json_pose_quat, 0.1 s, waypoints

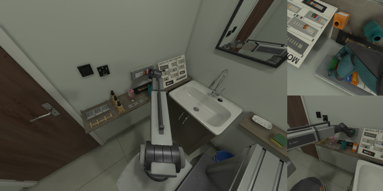R 666 -499 208, 89 -45 2, 0 -4 -100, 19, tips 16 18 121, 15 72 123, 7 32 69, -8 29 64, -17 31 56. Base. Camera 17 120 770, 55 -43 -72, -62 -79 0
{"arm": {"position": [0.666, -0.499, 0.208], "rotation": [0.363, -0.381, 0.588, -0.614], "gripper": 0.019, "thumb": [0.016, 0.018, 0.121], "index": [0.015, 0.072, 0.123], "middle": [0.007, 0.032, 0.069], "ring": [-0.008, 0.029, 0.064], "little": [-0.017, 0.031, 0.056]}, "base": [0.000, 0.000, 0.000]}

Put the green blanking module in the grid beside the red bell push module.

{"arm": {"position": [0.670, -0.500, 0.208], "rotation": [0.367, -0.377, 0.592, -0.611], "gripper": 0.005, "thumb": [0.017, 0.037, 0.117], "index": [0.018, 0.052, 0.119], "middle": [0.007, 0.032, 0.070], "ring": [-0.008, 0.029, 0.063], "little": [-0.016, 0.030, 0.057]}}
